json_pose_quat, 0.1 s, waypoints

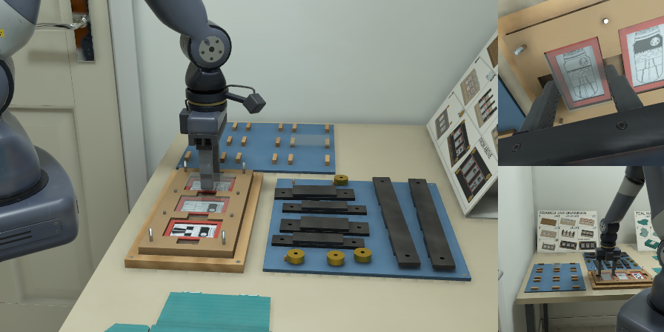R 396 -71 36, -1 0 -100, -59 -81 0, 55. Base. Camera -37 -962 480, 46 80 -40, 86 -50 -2
{"arm": {"position": [0.396, -0.071, 0.036], "rotation": [0.001, 0.950, -0.311, -0.003], "gripper": 0.055}, "base": [0.000, 0.000, 0.000]}

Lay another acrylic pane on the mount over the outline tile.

{"arm": {"position": [0.396, -0.071, 0.029], "rotation": [0.001, 0.950, -0.313, -0.004], "gripper": 0.051}, "base": [0.001, 0.000, 0.000]}
